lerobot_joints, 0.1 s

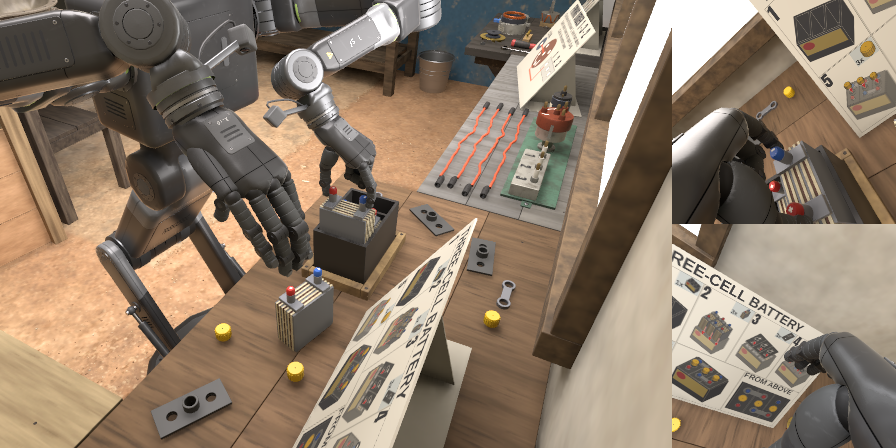R joints 122 65 -104 112 -99 74 -131, 472 -290 340, 0 0 -100, 100 0 0, 96, tips 15 -12 123, 21 106 124, 4 106 125, -13 107 122, -28 104 102. L joints 101 17 -104 123 59 -92 116, 386 14 187, 0 1 -100, -99 -16 0, 46, tips 14 -6 125, 13 -87 125, 6 -45 63, -10 -43 56, -22 -42 51. Torso joints 344. Base. Camera 780 -587 671, -46 65 -61, 81 58 2
{"right_j1.pos": 122.1, "right_j2.pos": 64.6, "right_j3.pos": -103.6, "right_j4.pos": 112.3, "right_j5.pos": -99.4, "right_j6.pos": 73.9, "right_j7.pos": -130.6, "right_grip.pos": 100, "right_thumb_x.pos": 14.9, "right_thumb_y.pos": -12.0, "right_thumb_z.pos": 123.1, "right_index_x.pos": 21.1, "right_index_y.pos": 105.6, "right_index_z.pos": 124.2, "right_middle_x.pos": 3.9, "right_middle_y.pos": 106.3, "right_middle_z.pos": 125.3, "right_ring_x.pos": -12.6, "right_ring_y.pos": 106.7, "right_ring_z.pos": 121.6, "right_little_x.pos": -28.2, "right_little_y.pos": 104.4, "right_little_z.pos": 102.2, "left_j1.pos": 100.6, "left_j2.pos": 17.4, "left_j3.pos": -103.7, "left_j4.pos": 122.5, "left_j5.pos": 58.6, "left_j6.pos": -92.2, "left_j7.pos": 116.2, "left_grip.pos": 47, "left_thumb_x.pos": 14.1, "left_thumb_y.pos": -5.7, "left_thumb_z.pos": 124.5, "left_index_x.pos": 13.5, "left_index_y.pos": -87.4, "left_index_z.pos": 125.2, "left_middle_x.pos": 6.1, "left_middle_y.pos": -45.1, "left_middle_z.pos": 62.6, "left_ring_x.pos": -9.9, "left_ring_y.pos": -43.2, "left_ring_z.pos": 56.1, "left_little_x.pos": -22.0, "left_little_y.pos": -41.8, "left_little_z.pos": 50.6, "t1.pos": 344.1, "forward.pos": 0.0, "left.pos": 0.0, "turn_left.pos": 0.0}

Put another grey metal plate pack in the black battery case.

{"right_j1.pos": 122.2, "right_j2.pos": 64.6, "right_j3.pos": -103.5, "right_j4.pos": 112.4, "right_j5.pos": -99.4, "right_j6.pos": 74.0, "right_j7.pos": -130.6, "right_grip.pos": 100, "right_thumb_x.pos": 14.9, "right_thumb_y.pos": -12.0, "right_thumb_z.pos": 123.1, "right_index_x.pos": 21.1, "right_index_y.pos": 105.6, "right_index_z.pos": 124.3, "right_middle_x.pos": 3.9, "right_middle_y.pos": 106.3, "right_middle_z.pos": 125.3, "right_ring_x.pos": -12.6, "right_ring_y.pos": 106.7, "right_ring_z.pos": 121.6, "right_little_x.pos": -28.2, "right_little_y.pos": 104.3, "right_little_z.pos": 102.2, "left_j1.pos": 98.0, "left_j2.pos": 16.9, "left_j3.pos": -105.9, "left_j4.pos": 122.3, "left_j5.pos": 55.0, "left_j6.pos": -91.6, "left_j7.pos": 117.6, "left_grip.pos": 32, "left_thumb_x.pos": 17.0, "left_thumb_y.pos": -45.3, "left_thumb_z.pos": 117.2, "left_index_x.pos": 18.6, "left_index_y.pos": -48.3, "left_index_z.pos": 117.8, "left_middle_x.pos": 6.1, "left_middle_y.pos": -44.7, "left_middle_z.pos": 63.0, "left_ring_x.pos": -10.1, "left_ring_y.pos": -43.0, "left_ring_z.pos": 56.0, "left_little_x.pos": -21.5, "left_little_y.pos": -41.4, "left_little_z.pos": 51.0, "t1.pos": 344.1, "forward.pos": 0.2, "left.pos": 0.0, "turn_left.pos": 0.0}
